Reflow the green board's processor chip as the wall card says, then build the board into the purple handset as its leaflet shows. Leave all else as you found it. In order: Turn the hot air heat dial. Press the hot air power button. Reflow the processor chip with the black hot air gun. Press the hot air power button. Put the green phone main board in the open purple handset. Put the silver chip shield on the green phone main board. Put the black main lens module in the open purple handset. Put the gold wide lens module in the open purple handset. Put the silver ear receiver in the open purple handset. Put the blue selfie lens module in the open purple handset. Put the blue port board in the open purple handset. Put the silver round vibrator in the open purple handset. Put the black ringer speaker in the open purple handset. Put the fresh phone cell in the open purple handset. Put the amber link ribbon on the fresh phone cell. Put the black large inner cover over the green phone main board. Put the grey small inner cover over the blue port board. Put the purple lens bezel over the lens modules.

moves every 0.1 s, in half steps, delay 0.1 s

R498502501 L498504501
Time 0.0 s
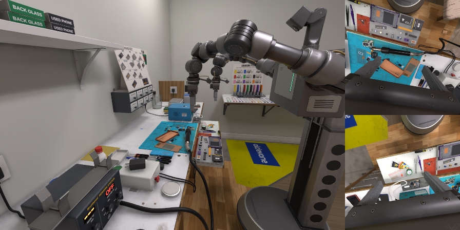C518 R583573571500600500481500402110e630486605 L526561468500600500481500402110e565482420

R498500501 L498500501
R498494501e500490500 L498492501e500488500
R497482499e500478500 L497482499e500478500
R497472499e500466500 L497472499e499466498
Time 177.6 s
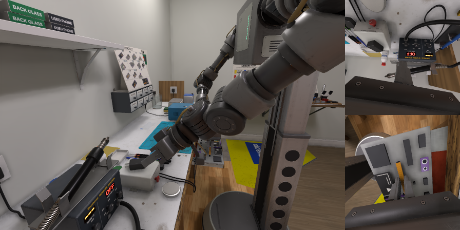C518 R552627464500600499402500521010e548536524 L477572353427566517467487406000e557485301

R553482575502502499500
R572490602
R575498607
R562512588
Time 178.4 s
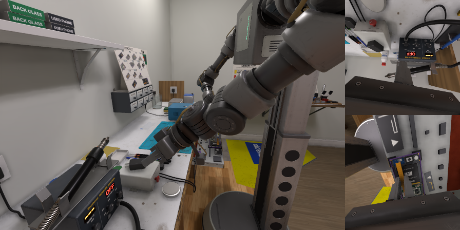C518 R570627489500600500403500522010e558535549 L477572353427566517467487406000e557485301

hold
hold
hold
hold
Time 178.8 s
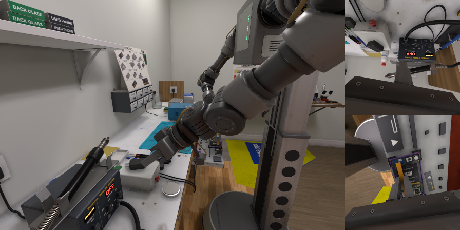C518 R570627489500600500403500522010e559535550 L477572353427566516467487406000e557485301

R501510502
R501516504
R501516504
R501512502
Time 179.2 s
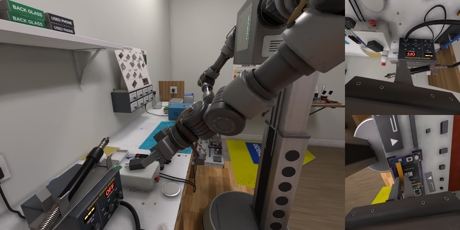C518 R570629490500600500403500522010e559536550 L477572353427566517467487406000e557485301

R500510500
R500508500
hold
hold
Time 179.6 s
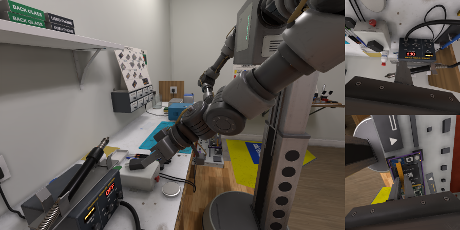C518 R570630490500600500403500522010e559536550 L477572353427566517467487406000e557485301

hold
R500502500500500500505
hold
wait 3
R500498500
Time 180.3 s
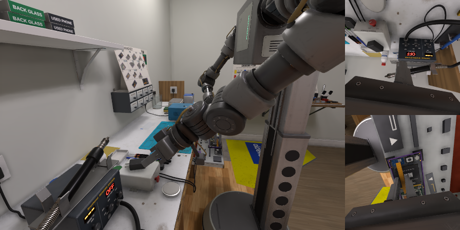C518 R570630490500600500403500522015e559536550 L477572353427566517467487406000e557485301

R500494500
R500488500498498501500
R501486502
R501488502500500500500
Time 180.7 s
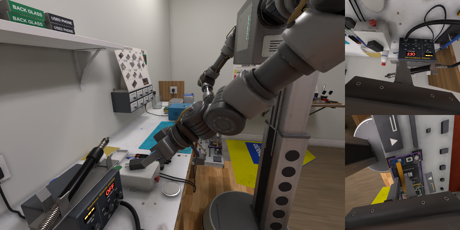C518 R570628490500600500402500521015e559535551 L477572353427566517467487406000e557485301

R500492500
hold
hold
hold
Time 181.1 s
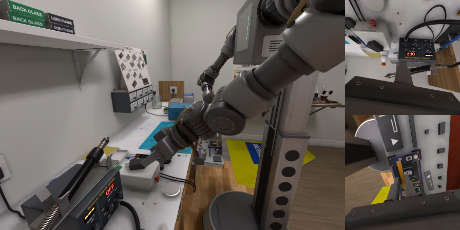C518 R570626490500600500402500522015e558535551 L477572353427566517467487406000e557485301

R500506500500500500485
R500510500
R502512499
R502510499
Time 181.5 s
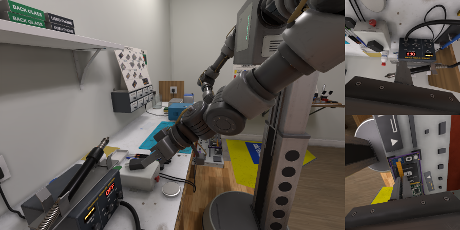C518 R570627490500600500402500522000e559535550 L477572353427566517467487406000e557485301

R500510500
R500512500
R501512502
R501512502
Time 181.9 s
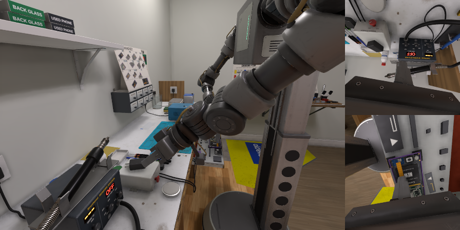C518 R570629490500600500402500522000e559536550 L477572353427566517467487406000e557485301

R500512500
R500514500
R500518500
R500520500
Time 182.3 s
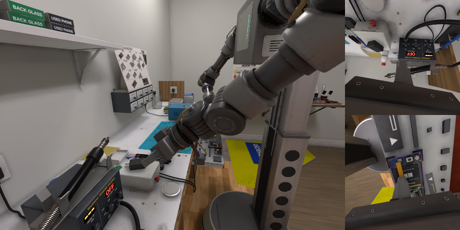C518 R570630490500600500402500522000e559536550 L477572353427566517467487406000e556485301

R502520499
hold
R500510500
R500498500
R500490500
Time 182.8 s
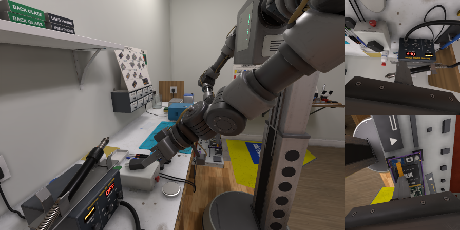C518 R570630490500600500402500522000e559536550 L477573353427566517467487406000e557485301

R500484500
R500488500
hold
hold
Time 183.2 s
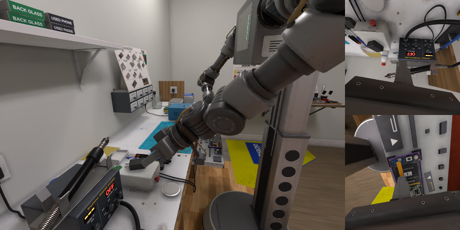C518 R570627490500600500402500522000e559535550 L477572353427566517467487406000e557485301

hold
R496494476500500500540
R490488446500500500540
R480488405500500500540
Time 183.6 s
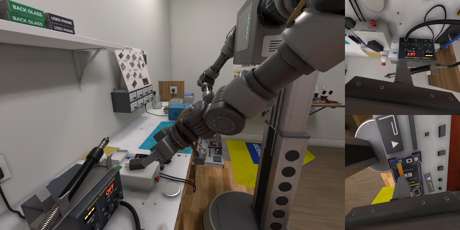C518 R569626485500600499402500522003e557536546 L477572353427566516467487406000e557485301

R474496384502498499540
R476500390500498500531
R484504423
R492506465
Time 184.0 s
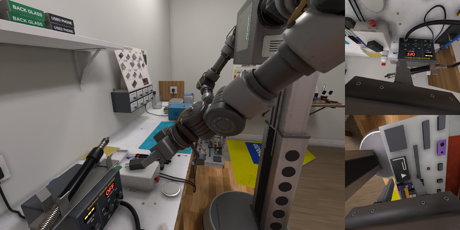C518 R564625465500600500402500521049e554539526 L477573352427566517467487406000e557485301

hold
R501502502
R500502500
hold
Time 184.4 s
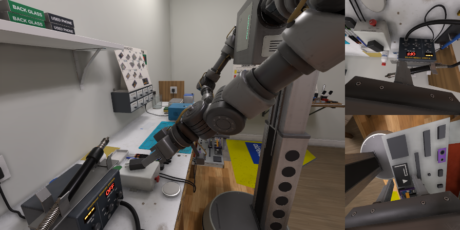C518 R564625464500600500402500521049e554539524 L477572353427566516467487406000e557485301

hold
hold
hold
hold
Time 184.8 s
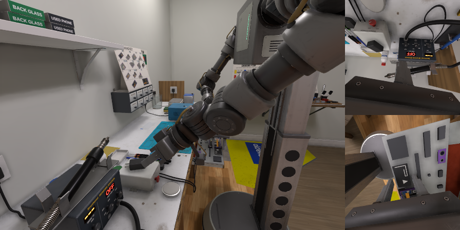C518 R564625463500600500402500521049e554539524 L477572353427566517467487406000e557485301

hold
R500512500
R500520500
R500522500
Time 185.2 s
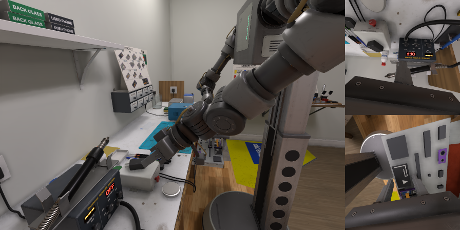C518 R564627463500600500402500521049e554539524 L477572353427566517467487406000e557485301

R500520500500502500500
R500516500
R502512499
R502508499
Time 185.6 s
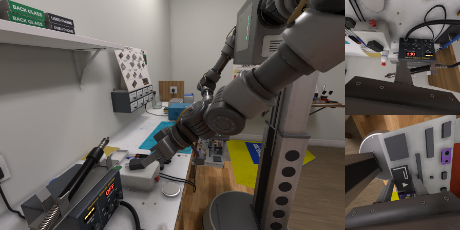C518 R564630463500600500402500522049e555540523 L477572353427566516467487406000e557485301

hold
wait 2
R500502500500500500489
hold
hold
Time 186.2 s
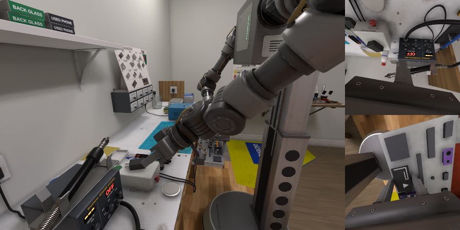C518 R564630463500600500402500522048e555540523 L477572353427566517467487406000e557485301

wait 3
R500502500500500500495
hold
hold
R501492502
R499480504500502500500
R500474519500520500500
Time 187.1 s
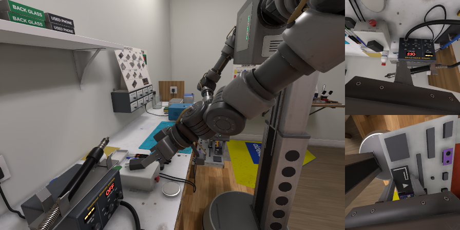C518 R564629463500600500402500522041e554540524 L477572353427566517467487406000e557485301

R504476535500542500500
R507486557500566500500
R509496573502584499500
R509502581502594499500
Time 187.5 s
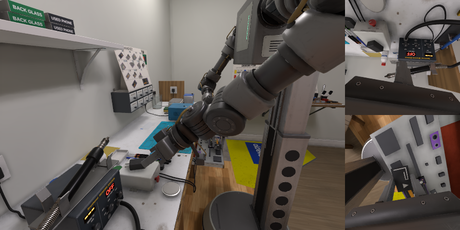C518 R565625472500600500415500553041e560541536 L477572352427566517467487406000e557485301

R509502581501596502500e568508586
R509502581501594502500e572502585
R509502581500594500500
R509504580500590500500
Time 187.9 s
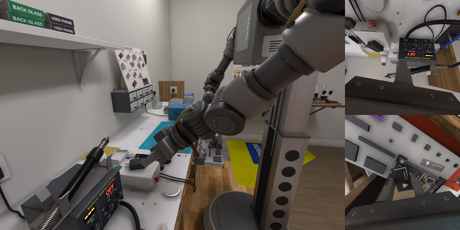C518 R567624488500600500467500594041e574542553 L477572353427566517467487406000e557485301

R507508576500580500500
R508514565501558502500
R504516549501536502500
R503514527500516500500
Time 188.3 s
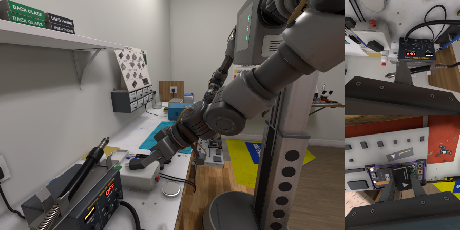C518 R568626502500600500517500599041e584539565 L477572353427566517467487406000e557485301

R499506509500506500500
hold
hold
hold
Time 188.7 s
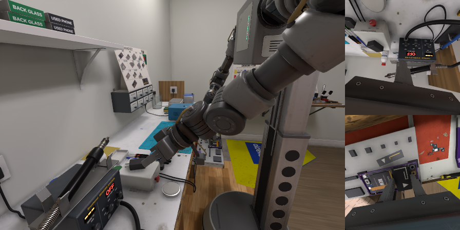C518 R568627505500600500521500598041e585538566 L477572353427566517467487406000e557485301

hold
hold
R501510497
R503516497
R505518496
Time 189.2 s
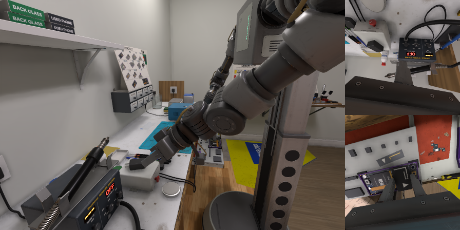C518 R569628504500600500521500598041e585539565 L477572353427566517467487406000e557485301

R502514499
hold
R500504500
hold
hold
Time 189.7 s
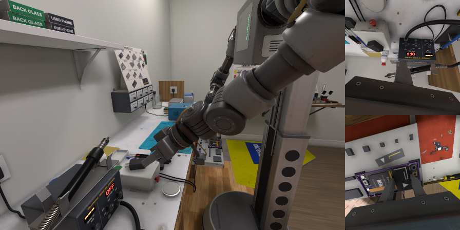C518 R569629504500600500521500598041e585539565 L477572353427566517467487406000e557485301

R500502500
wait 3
R500502500500500500510
R500502500500500500505
hold
hold
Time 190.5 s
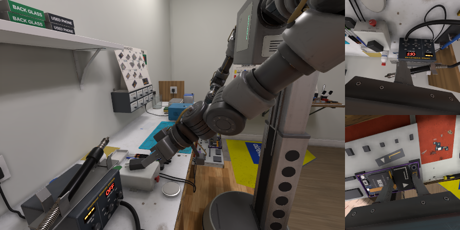C518 R569629504500600500521500598048e585539565 L477572353427566517467487406000e557485301

hold
R500500500
R500496500
R500490500
R501488502
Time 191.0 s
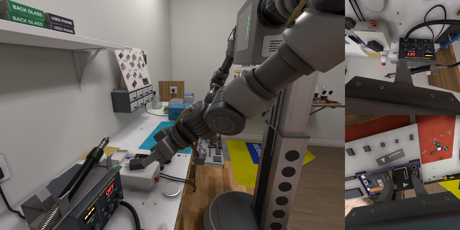C518 R569628504500600500521500598046e585539565 L477572353427566516467487406000e557485301

R501490502
R500494500
hold
hold
